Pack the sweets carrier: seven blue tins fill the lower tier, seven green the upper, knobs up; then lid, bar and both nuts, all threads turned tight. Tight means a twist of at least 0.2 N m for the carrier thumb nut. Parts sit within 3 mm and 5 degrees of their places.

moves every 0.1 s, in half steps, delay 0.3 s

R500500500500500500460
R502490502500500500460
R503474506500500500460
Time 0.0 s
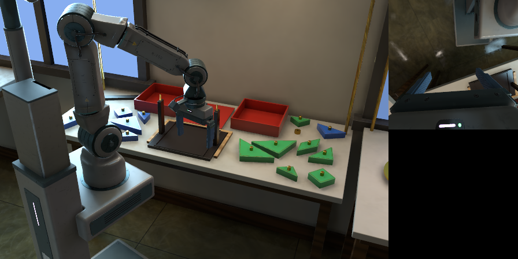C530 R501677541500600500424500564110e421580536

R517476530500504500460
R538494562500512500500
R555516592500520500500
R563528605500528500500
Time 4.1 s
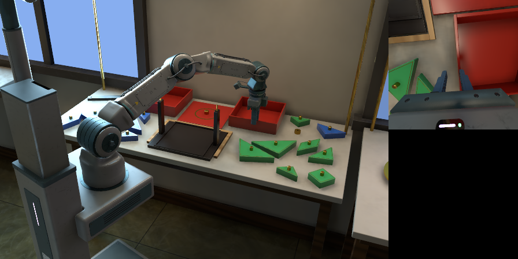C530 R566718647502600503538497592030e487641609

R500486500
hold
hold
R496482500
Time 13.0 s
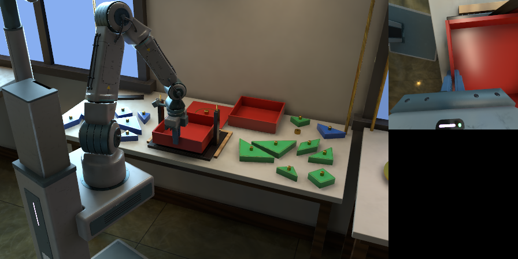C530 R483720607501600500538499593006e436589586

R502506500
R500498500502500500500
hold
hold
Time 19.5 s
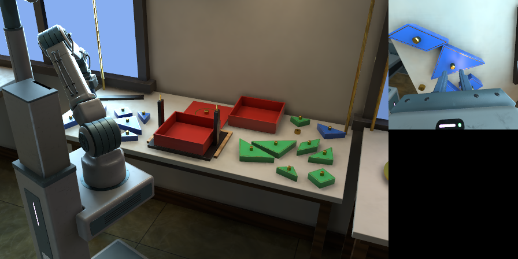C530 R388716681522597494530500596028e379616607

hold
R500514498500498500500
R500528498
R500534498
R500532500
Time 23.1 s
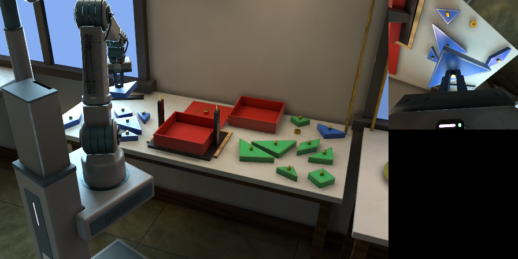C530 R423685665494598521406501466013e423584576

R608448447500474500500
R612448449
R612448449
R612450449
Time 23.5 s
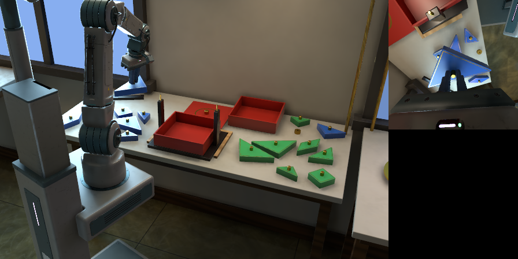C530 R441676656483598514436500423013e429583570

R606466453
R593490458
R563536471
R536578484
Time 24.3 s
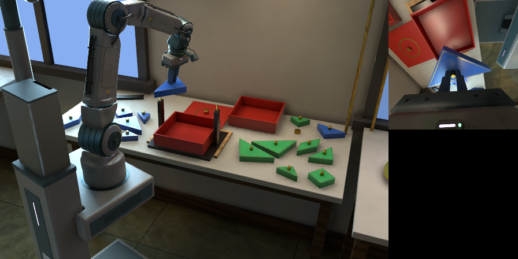C530 R479671637482598514439500421013e436583566

R500584500
R500552500
R498522498
R498506500
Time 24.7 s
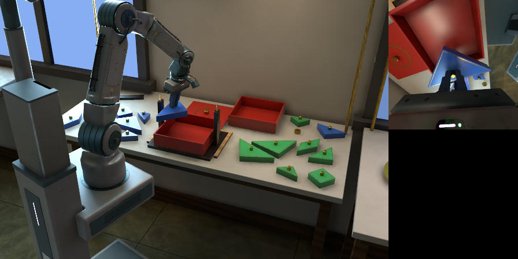C530 R479698637483598513439500421013e442587578

hold
hold
R500504498
R502510498
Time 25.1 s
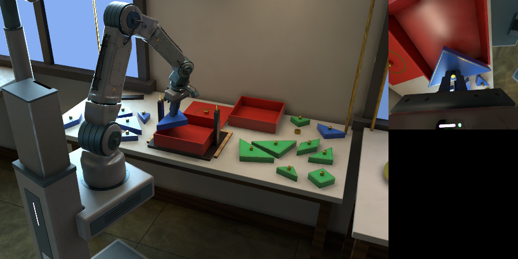C530 R479705637483598513439500421013e444589582

R502522498
R500530498
R500532498
R500528500
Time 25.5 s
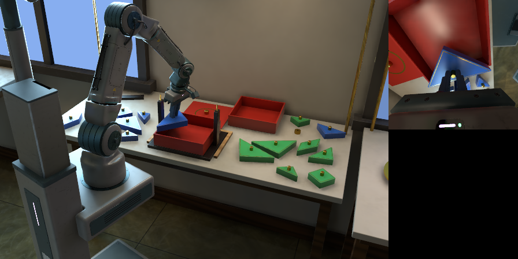C530 R480707637483598513439500421013e445589582

R500526500
R500526500
R500524500
R498520500
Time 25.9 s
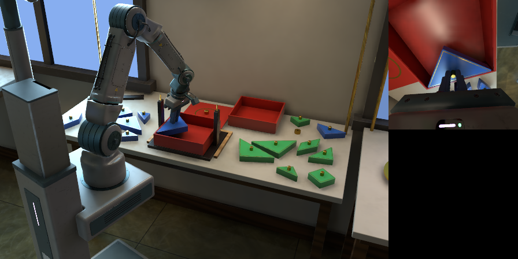C530 R480713637483598513439500421013e447591585

R500514500
R500508498
R500504498
hold
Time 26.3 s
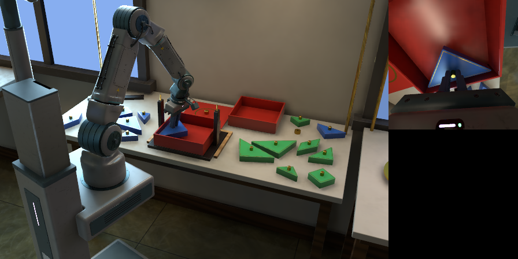C530 R479718637483598513439500421013e450593588

hold
R500500500500498500515
hold
hold
hold
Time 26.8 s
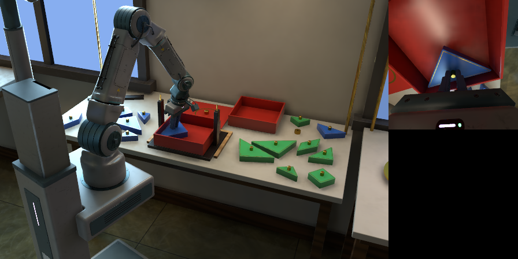C530 R479719637483598513439500421013e450594589

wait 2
R500474500
R500444498
R500406498
R498380500
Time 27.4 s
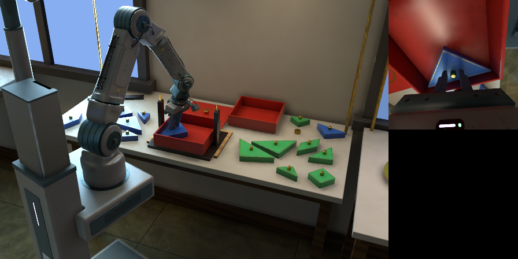C530 R479719637483598513440500420028e450594589

R494366497498500498500
R487368493496500496500
R471384489496500496500
R452410483494498495500
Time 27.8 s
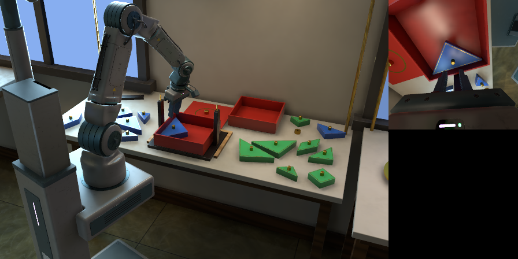C530 R479701637483598514440501420028e443587579

R428462476495498493500
R410516476495500493500
R400556495493500493500
R399574520493498491500
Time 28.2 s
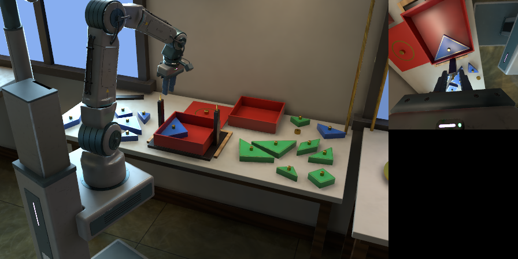C530 R473676634487598511440501420028e433582564

R407580546493498491500
R417580566495500493500
R425580581495500493500e488528609
R429578585495500493500
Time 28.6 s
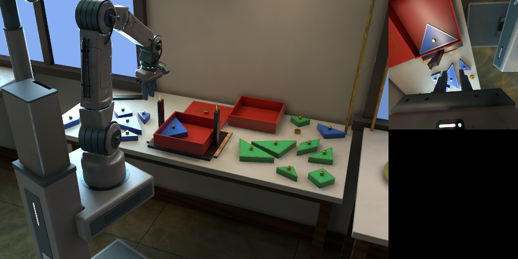C530 R452685634493600507440501420028e428581560

R435578582497500494500
R446574573498500496500
R465560549
R483544524
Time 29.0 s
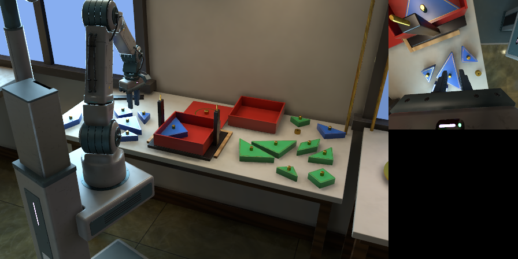C530 R436702650498600501441500420028e427587583

R497522508
hold
hold
hold
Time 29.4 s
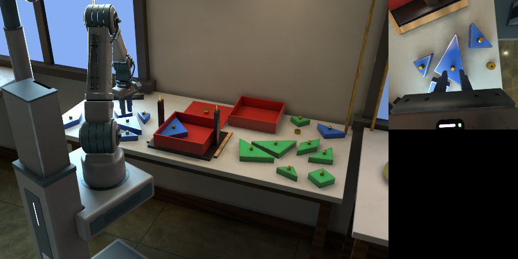C530 R427716661500600500441500419028e423595599

hold
hold
R500514500
R500526500498500498500
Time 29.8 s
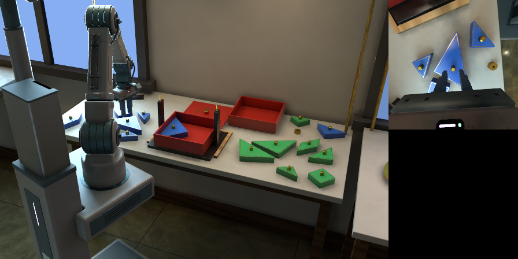C530 R427717661500600501441501419028e424595599

R502534500
R502532500
R500526500
R500516500
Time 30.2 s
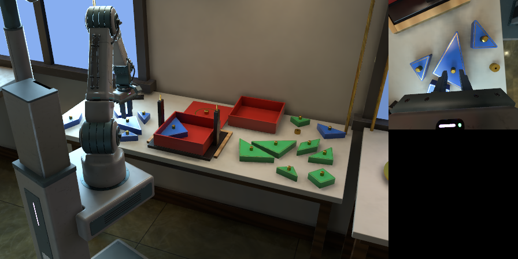C530 R427720661501600500441500419028e423597601

hold
hold
R500500500
hold
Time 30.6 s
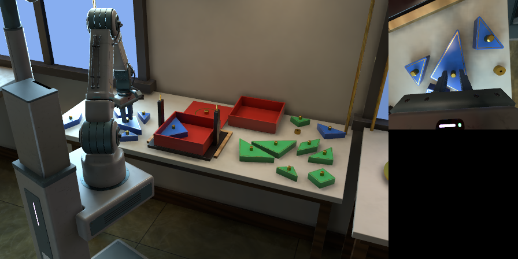C530 R428725661501600500441500419028e423599605

R500500500500500500472
hold
hold
hold
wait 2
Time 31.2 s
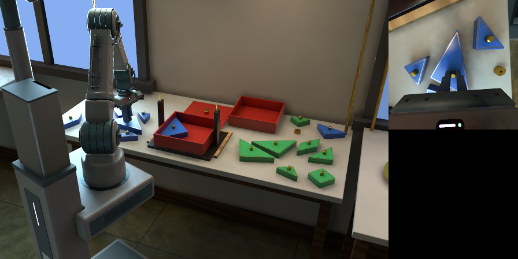C530 R428725661501600500441500419013e423599605

R500478498
R501450494
R500420478500498500500
R499406456
R498418423500498500500
R501442396500496500500
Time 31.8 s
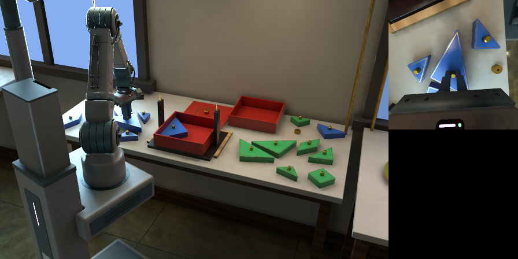C530 R428720661501600500441501419013e423597601

R507468380500496500500
R515486375498496500500
R540496388498496500500
R568496407498496500500
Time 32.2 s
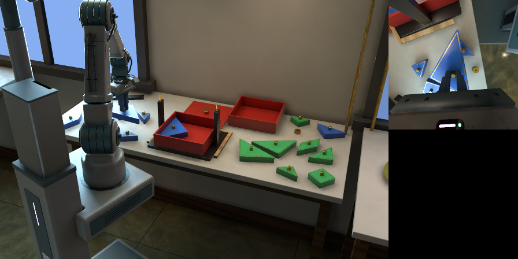C530 R427704646501600501442501418013e424586580

R598496432498494500500
R615496456
R627496477500496500500
R632496492500496500500
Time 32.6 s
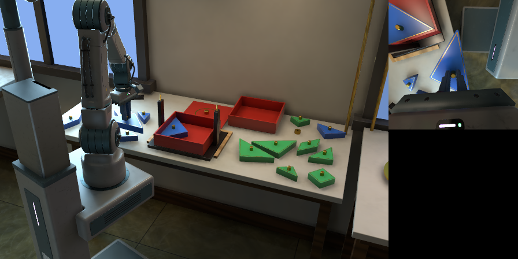C530 R435702622501600500445501417013e425581560

R633498500498496498500
R631502502498496498500
R616506502
R596510502500498498500e533516550
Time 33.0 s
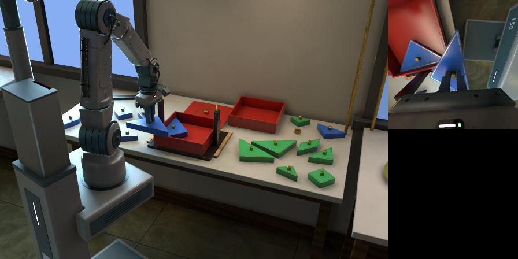C530 R461701615500600500448500415013e430581560

R560518502
R528522501
R510514499
hold
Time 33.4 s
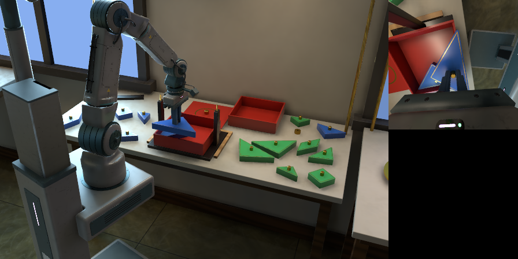C530 R486702615501600499450500414013e438584571

R500500500
hold
hold
R502504502
R502510502502500502500
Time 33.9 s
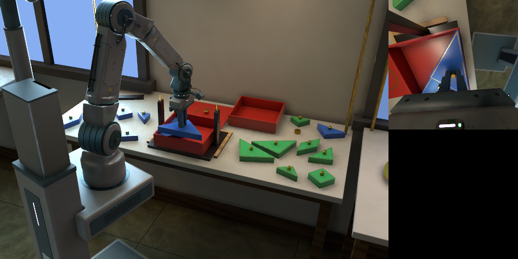C530 R489705615502600500450500413013e440585574

R500522502
R500532500500500500500
R500534500
R500530500
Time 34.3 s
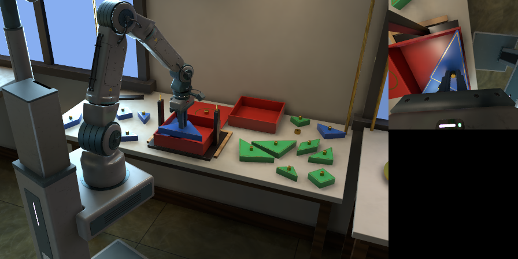C530 R489707615501600500450501414013e441586575

R496526498
R496526500
R496524500
R496520500
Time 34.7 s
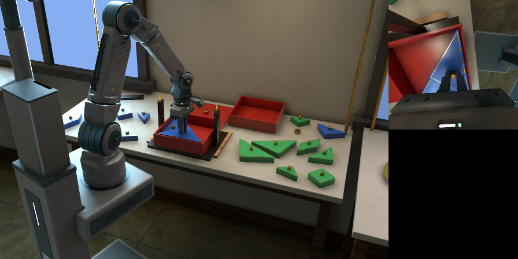C530 R489714615501600500450500414013e444588580

R496514500
R500508500
hold
R500500500
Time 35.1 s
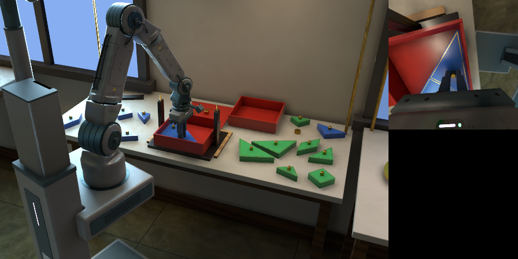C530 R488719615501600500450500413013e446589583

hold
hold
R500502500500500500515
hold
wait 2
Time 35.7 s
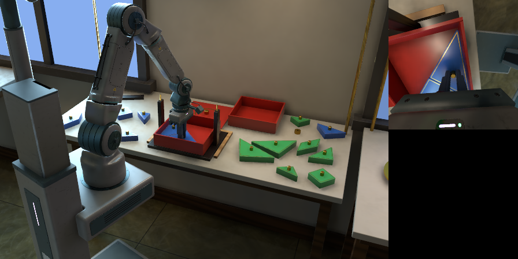C530 R488720615501600500450500413013e446590584

hold
hold
R500476500
R500448504500496500500
R493420525500480500500
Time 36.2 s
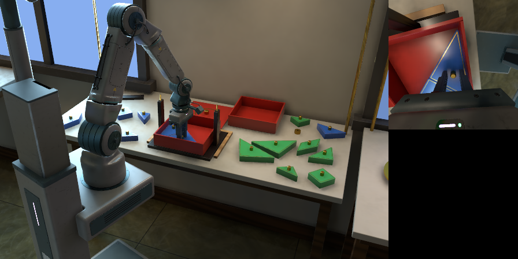C530 R488720615501600500450500413028e446590584

R486410555500460500500
R477424586500444500500
R472450612500434500500
R466476627500432502500e502522557
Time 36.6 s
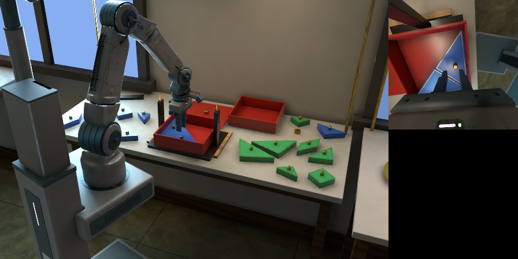C530 R488707619501600500459501409028e442587578

R462492631500434502500
R450498627500444500500
R439500620500458500500
R418502606502478500500
